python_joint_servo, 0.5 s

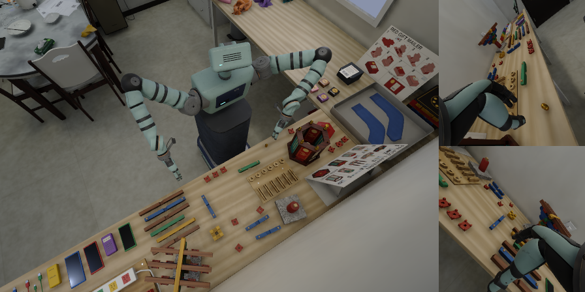R joints 48 147 -74 137 -63 13 172, 315 -460 954, 0 0 -100, 100 0 0, 81, tips 13 -10 103, 18 89 104, 3 90 105. L joints 113 81 -110 137 82 -35 38, 399 137 921, 0 1 -100, -53 85 1, 28, tips 12 -19 105, 18 -60 105, 3 -59 105. Torso joints 194. Base. Camera 803 -423 2052, -40 19 -90, 50 86 -4
right.servo_j([0.838, 2.561, -1.285, 2.383, -1.100, 0.219, 2.998])
right.gripper.move(0.081)
right.move_thumb(0.013, -0.010, 0.103)
right.move_index(0.018, 0.089, 0.104)
right.move_middle(0.003, 0.090, 0.105)
left.servo_j([1.969, 1.417, -1.913, 2.387, 1.440, -0.604, 0.657])
left.gripper.move(0.028)
left.move_thumb(0.012, -0.019, 0.105)
left.move_index(0.018, -0.060, 0.105)
left.move_middle(0.003, -0.059, 0.105)
torso.move(0.194)
base.move(0.000, 0.000, 0.000)

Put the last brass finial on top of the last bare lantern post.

right.servo_j([0.842, 2.562, -1.290, 2.384, -1.099, 0.219, 2.995])
left.servo_j([1.680, 1.215, -1.814, 2.360, 0.979, -0.666, 1.024])
left.move_thumb(0.013, -0.019, 0.105)
